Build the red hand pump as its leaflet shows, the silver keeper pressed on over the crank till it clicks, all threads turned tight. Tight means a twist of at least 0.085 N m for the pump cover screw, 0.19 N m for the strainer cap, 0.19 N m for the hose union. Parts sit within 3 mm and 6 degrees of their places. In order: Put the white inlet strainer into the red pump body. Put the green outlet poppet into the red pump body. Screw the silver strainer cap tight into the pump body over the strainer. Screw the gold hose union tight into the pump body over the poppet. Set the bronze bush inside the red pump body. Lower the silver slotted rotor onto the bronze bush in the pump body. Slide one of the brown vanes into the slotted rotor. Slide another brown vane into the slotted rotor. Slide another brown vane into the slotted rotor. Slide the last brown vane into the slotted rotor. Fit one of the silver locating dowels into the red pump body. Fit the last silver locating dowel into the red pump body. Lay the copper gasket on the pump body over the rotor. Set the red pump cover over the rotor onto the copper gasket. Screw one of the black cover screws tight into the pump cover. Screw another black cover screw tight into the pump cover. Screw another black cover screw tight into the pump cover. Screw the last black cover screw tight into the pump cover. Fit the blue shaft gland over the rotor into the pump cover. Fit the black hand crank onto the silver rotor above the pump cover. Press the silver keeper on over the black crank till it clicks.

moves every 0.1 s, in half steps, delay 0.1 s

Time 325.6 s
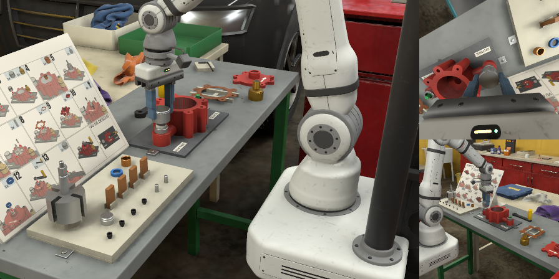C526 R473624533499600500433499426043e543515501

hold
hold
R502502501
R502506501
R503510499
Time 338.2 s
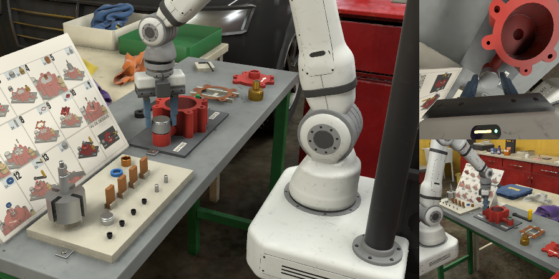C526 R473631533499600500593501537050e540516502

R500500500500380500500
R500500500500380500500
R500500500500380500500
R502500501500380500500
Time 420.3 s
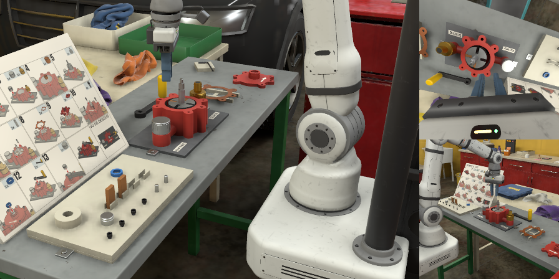C526 R475606546499600501499501400020e548514501

R473520370498444499500
R474524368499444502500
R473528370497444501500
R473532370497444501500
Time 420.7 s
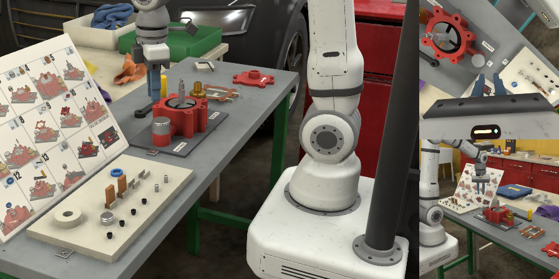C526 R470610520499600501537501407020e551513496

R472534372498442499500
R474536371498444499500
R474536371497444501500
R474538375497446501500
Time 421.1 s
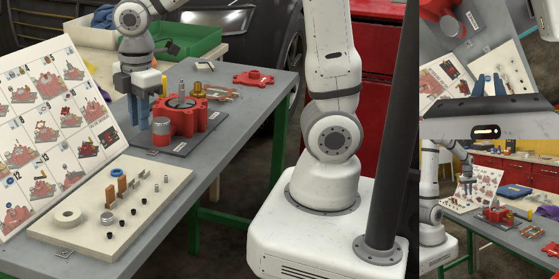C526 R464616494500600500570500429020e547514492

R477536389499450502500
R479532405499458502500
R485528429497470501500
R490524451497482501500
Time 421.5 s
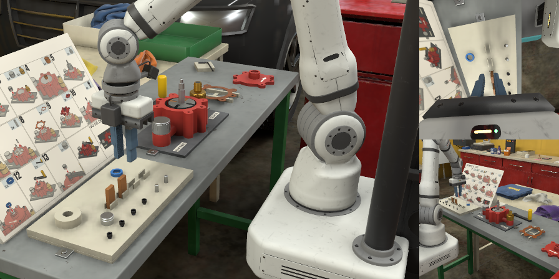C526 R460623473499600500589501455020e539516487

R496516476498492499500
R498506492
hold
hold
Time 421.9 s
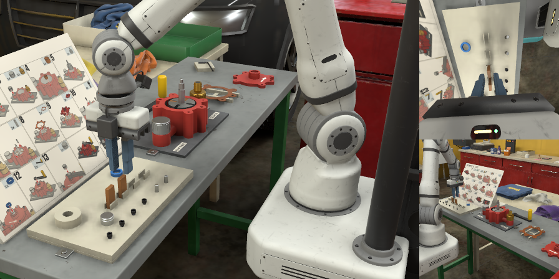C526 R459625469499600499592500460020e535517485

R500512500
R500522500
R500526500
R500520500
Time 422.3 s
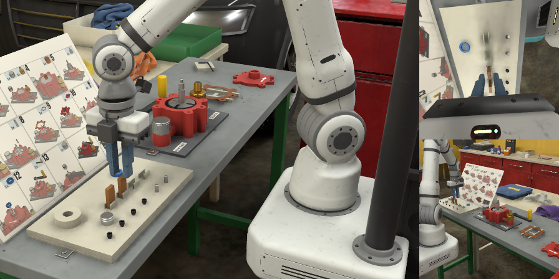C526 R459628469500600499592500460020e534517485

R501512498
hold
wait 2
R500500500500502500480
hold
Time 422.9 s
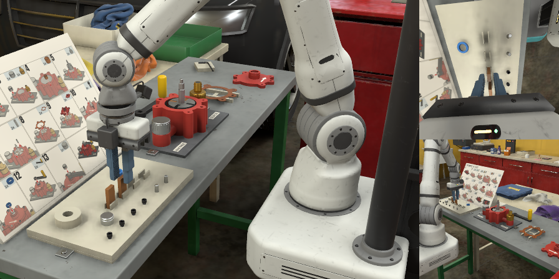C526 R459631468499600499592500460020e532518484

hold
hold
hold
hold
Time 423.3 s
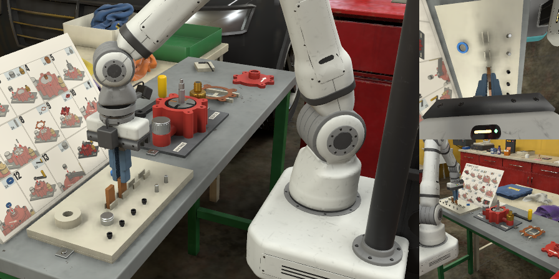C526 R459631468499600499591500459007e532518484

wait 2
R501480503
R503460507500496500500
R510450530499484502500
R520454559500468500500
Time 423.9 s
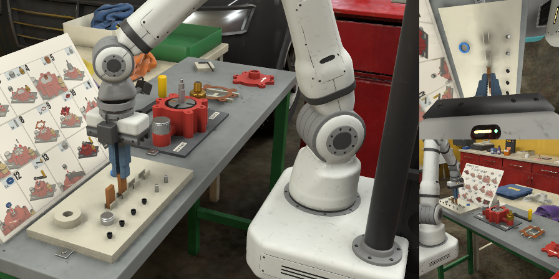C526 R459627469499600499592500460007e535517485

R530460592500454500500
R538464609502446501500
R542466618502442501500
R543468621503440499500
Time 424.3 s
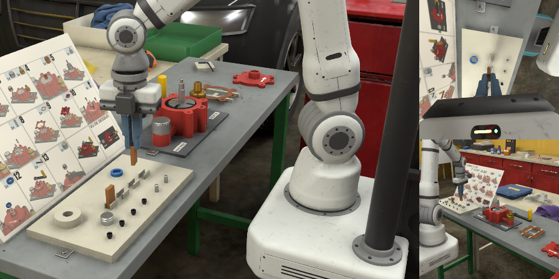C526 R465619485498600498599501488007e545514490

R542470622503440499500
R542472622503440499500
R544474622503440499500
R543476623503440499500
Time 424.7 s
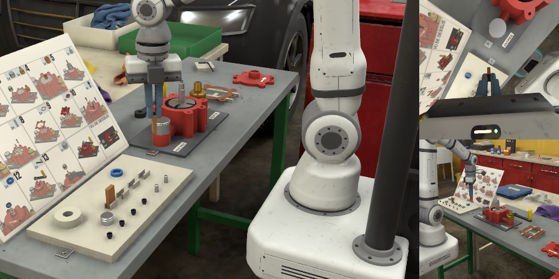C526 R473613509498600499596502529007e555513493

R543478623503440499500
R543478623503440499500
R542484622504440498500
R541492620504442498500
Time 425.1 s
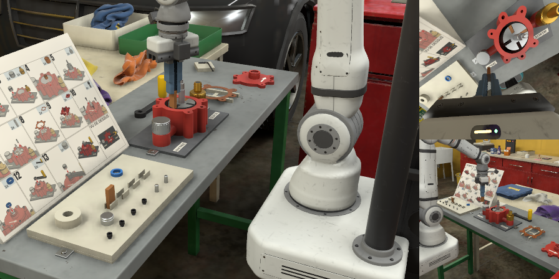C526 R482608533498600499576502565007e558513494

R534510601501450498500
R528528576501458498500
R515540544503470499500
R506542520503480499500
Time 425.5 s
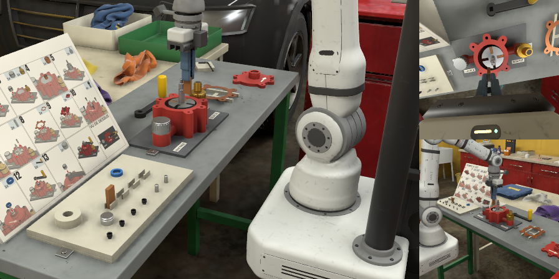C526 R489609554499600499548501588007e554513499

R502528504
R500510500500496500500
hold
hold
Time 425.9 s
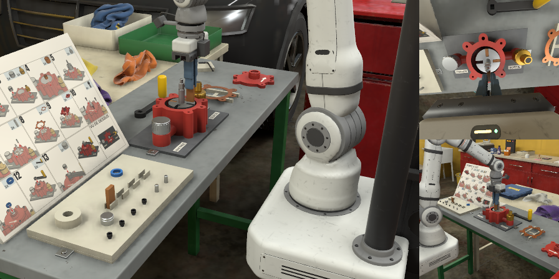C526 R490615556499600500540500592007e552514502

hold
R500504500
R501508498
R501512498
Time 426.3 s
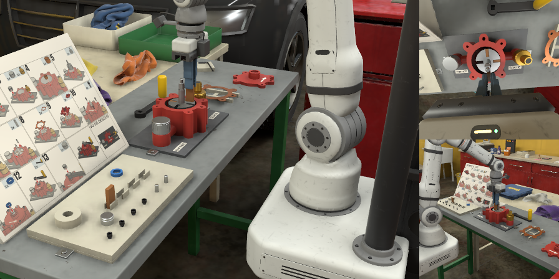C526 R490615556499600500540500592007e552514502

R501512498
R500512500
R500512500
R500512500
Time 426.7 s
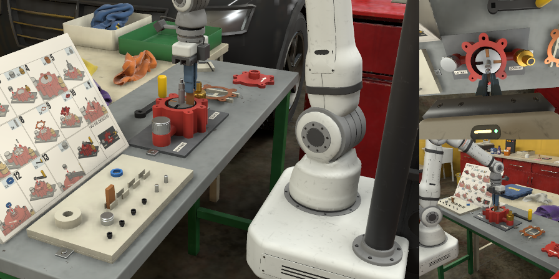C526 R490618556499600500540500592007e551514503

R500512500
R500512500
R500512500
R500510500
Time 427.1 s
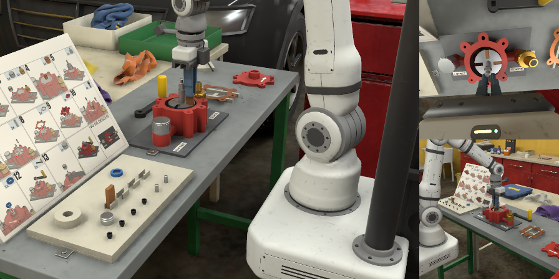C526 R490620556499600500540500592007e550514503

R500510500
R500512500
R501512498
R501512498
